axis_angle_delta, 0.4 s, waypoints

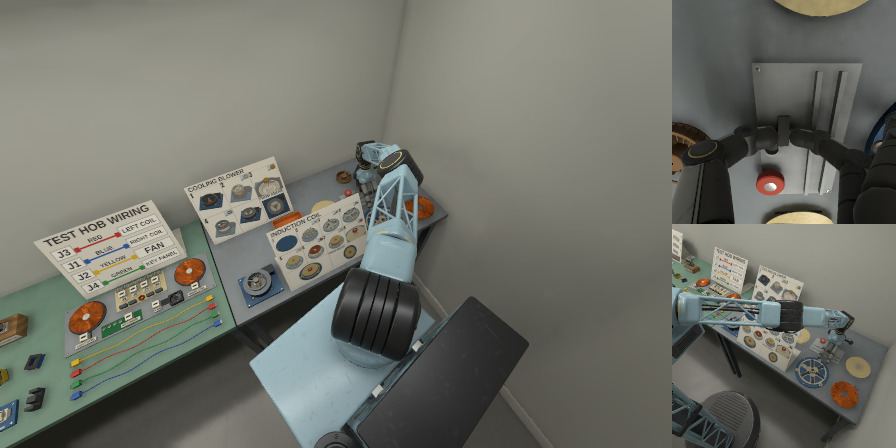R 651 -628 14, -3 2 -100, -97 26 3, 12, tips 0 -19 158, 30 125 157, 0 17 160, -30 124 157. Base. Camera -6 155 1132, 43 -38 -82, -67 -75 0

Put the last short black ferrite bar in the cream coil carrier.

position: 0.0 -0.1 -0.1; rotation: -0.93 -0.29 -0.23 0.2; gripper: 0.9; thumb: 0.0 0.3 0.0; index: 0.0 0.0 0.0; middle: 0.0 -0.4 0.0; ring: 0.0 -0.1 0.1
base: 0.0 0.0 0.0
